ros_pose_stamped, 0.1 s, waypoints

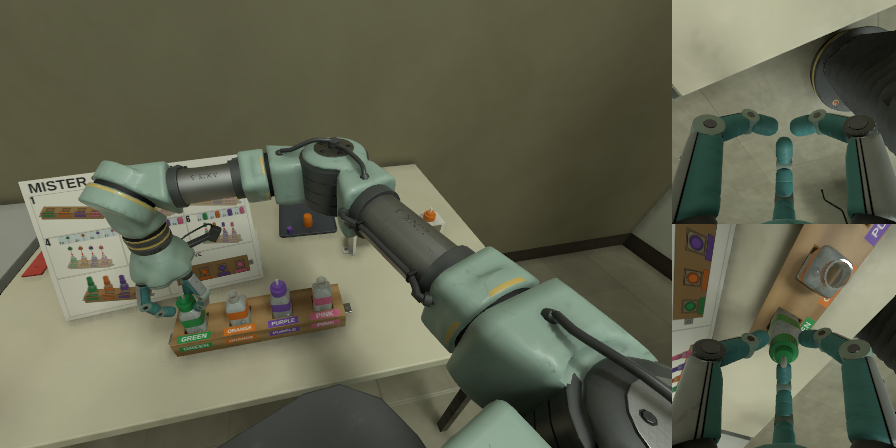R 520 26 116, 0 -1 -100, -94 33 -1, 37, tips 0 -27 146, 23 13 146, -23 13 146. L 398 288 206, 0 0 -100, -19 -98 0, 15, tips 0 16 132, 14 -8 132, -14 -8 132. Base. Camera 99 -42 572, 66 -40 -64, -52 -86 0
right_pose: {position: {x: 0.5205, y: 0.0259, z: 0.1155}, orientation: {x: 0.580, y: -0.815, z: 0.005, w: 0.001}}
right_gripper: {position: 0.0372}
right_thumb: {thumb_x: 0.0000, thumb_y: -0.0268, thumb_z: 0.1463}
right_index: {index_x: 0.0230, index_y: 0.0130, index_z: 0.1462}
right_middle: {middle_x: -0.0231, middle_y: 0.0132, middle_z: 0.1465}
left_pose: {position: {x: 0.3976, y: 0.2885, z: 0.2058}, orientation: {x: -0.996, y: 0.094, z: 0.000, w: 0.002}}
left_gripper: {position: 0.0152}
left_thumb: {thumb_x: 0.0000, thumb_y: 0.0155, thumb_z: 0.1322}
left_index: {index_x: 0.0138, index_y: -0.0075, index_z: 0.1325}
left_middle: {middle_x: -0.0136, middle_y: -0.0075, middle_z: 0.1324}
base: {forward: 0.0000, left: 0.0000, turn_left: 0.000}

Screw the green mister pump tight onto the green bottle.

right_pose: {position: {x: 0.5209, y: 0.0262, z: 0.1161}, orientation: {x: 0.862, y: -0.507, z: 0.003, w: 0.001}}
right_gripper: {position: 0.0371}
right_thumb: {thumb_x: 0.0000, thumb_y: -0.0269, thumb_z: 0.1462}
right_index: {index_x: 0.0232, index_y: 0.0127, index_z: 0.1462}
right_middle: {middle_x: -0.0232, middle_y: 0.0133, middle_z: 0.1464}
left_pose: {position: {x: 0.3977, y: 0.2888, z: 0.2057}, orientation: {x: -0.996, y: 0.094, z: 0.000, w: 0.002}}
left_gripper: {position: 0.0150}
left_thumb: {thumb_x: 0.0000, thumb_y: 0.0153, thumb_z: 0.1323}
left_index: {index_x: 0.0137, index_y: -0.0074, index_z: 0.1326}
left_middle: {middle_x: -0.0138, middle_y: -0.0077, middle_z: 0.1326}
base: {forward: 0.0002, left: -0.0003, turn_left: 0.000}
